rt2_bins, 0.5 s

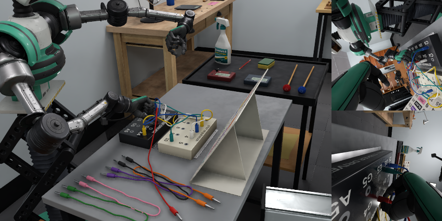R 453 4 865, 79 -9 -60, 12 99 0, 1, tips 13 36 123, 16 58 125, 6 45 63, -10 42 56, -22 41 51. L 561 202 1075, 26 -86 -43, 95 30 -1, 8, tips 15 -30 124, 15 -63 125, 6 -43 74, -10 -40 66, -22 -39 59. Base. Camera 580 -1249 1550, -6 89 -46, 100 3 -7

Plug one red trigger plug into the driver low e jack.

0 119 129 143 127 129 128 237 126 117 131 126 140 131 128 128 128 128 128 128 128 128 128 128 128 128 128 128 128 232 128 128 128 128 128 128 128 128 128 128 128 128 128 128 128 128 128 128
